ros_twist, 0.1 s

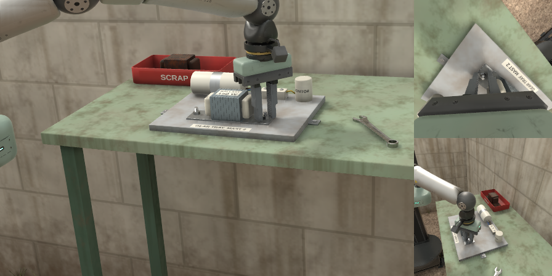R 628 377 911, 0 0 -100, -68 -73 0, 20. Camera 1071 -877 1388, -39 84 -37, 92 39 -8

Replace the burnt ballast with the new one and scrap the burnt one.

twist: {linear: {x: 0.006, y: 0.000, z: -0.006}, angular: {x: 0.04, y: -0.02, z: 2.19}}
gripper: {position: 0.020}
